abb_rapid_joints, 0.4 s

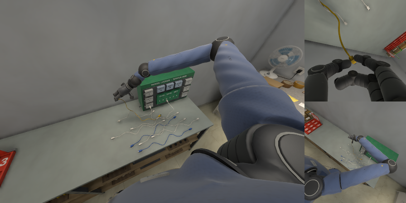R joints 92 44 -109 114 -29 -11 36, 786 -8 336, 36 60 -72, -52 76 39, 0, tips 0 -22 167, 15 5 174, -15 -25 119. Torso joints 930. Base. Head -24 47. Camera 131 -39 926, 62 -27 -73, -40 -92 0
MoveAbsJ [92.0,43.7,-108.6,114.0,-29.2,-11.1,36.3], vmax, fine, tool0;
g_MoveTo 0.0;
Set_thumb [0.0,-21.9,166.8];
Set_index [15.2,4.5,173.7];
Set_middle [-15.2,-25.4,119.2];
Set_torso [930.5];
Set_base [0.0,0.0,0.0];
Set_head [-23.6,46.9];

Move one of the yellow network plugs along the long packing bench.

MoveAbsJ [99.5,44.8,-106.4,115.0,-34.2,-3.2,38.3], vmax, fine, tool0;
g_MoveTo 0.2;
Set_thumb [0.0,-13.8,162.9];
Set_index [15.2,-4.9,169.1];
Set_middle [-15.2,-25.4,119.4];
Set_torso [925.7];
